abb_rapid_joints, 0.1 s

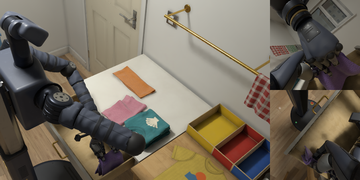R joints 67 57 -124 136 40 -75 3, 223 -283 817, 0 -72 -70, 0 70 -72, 5, tips 13 28 125, 21 47 125, 4 49 125, -12 46 121, -28 89 109. L joints 53 -3 -118 72 -112 -24 170, 310 -283 816, 0 -71 -70, 1 70 -71, 3, tips 17 -35 125, 20 -54 127, 5 -52 128, -13 -47 122, -28 -49 110. Torso joints 751. Base. Camera -218 -979 2095, 49 53 -69, 77 -63 6
T_ROB_R: MoveAbsJ [66.8,57.2,-123.8,135.6,39.7,-75.5,3.4], vmax, fine, tool0;
T_ROB_R: g_MoveTo 4.8;
T_ROB_R: Set_thumb [12.9,28.2,125.0];
T_ROB_R: Set_index [20.7,47.3,124.7];
T_ROB_R: Set_middle [3.7,48.6,125.5];
T_ROB_R: Set_ring [-12.4,46.1,121.1];
T_ROB_R: Set_little [-28.1,88.7,109.4];
T_ROB_L: MoveAbsJ [53.3,-3.1,-118.5,72.4,-111.9,-24.1,170.2], vmax, fine, tool0;
T_ROB_L: g_MoveTo 3.2;
T_ROB_L: Set_thumb [17.3,-34.9,124.7];
T_ROB_L: Set_index [19.8,-53.8,126.5];
T_ROB_L: Set_middle [5.2,-52.4,127.7];
T_ROB_L: Set_ring [-12.7,-46.6,122.1];
T_ROB_L: Set_little [-27.8,-48.9,109.7];
Set_torso [751.2];
Set_base [0.0,0.0,0.0];

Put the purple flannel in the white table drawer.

T_ROB_R: MoveAbsJ [65.1,55.7,-123.9,133.8,38.4,-74.8,4.4], vmax, fine, tool0;
T_ROB_R: g_MoveTo 0.0;
T_ROB_R: Set_thumb [18.1,58.7,113.6];
T_ROB_R: Set_index [19.2,33.1,118.0];
T_ROB_R: Set_middle [4.7,40.4,121.4];
T_ROB_R: Set_ring [-12.1,43.9,120.5];
T_ROB_R: Set_little [-27.9,89.7,109.4];
T_ROB_L: MoveAbsJ [51.9,-3.1,-118.8,70.6,-113.7,-25.3,171.8], vmax, fine, tool0;
T_ROB_L: g_MoveTo 0.6;
T_ROB_L: Set_thumb [18.4,-62.3,113.2];
T_ROB_L: Set_index [19.5,-33.4,117.7];
T_ROB_L: Set_middle [5.0,-41.4,121.4];
T_ROB_L: Set_ring [-12.7,-46.6,122.0];
Set_base [0.1,0.0,0.0];
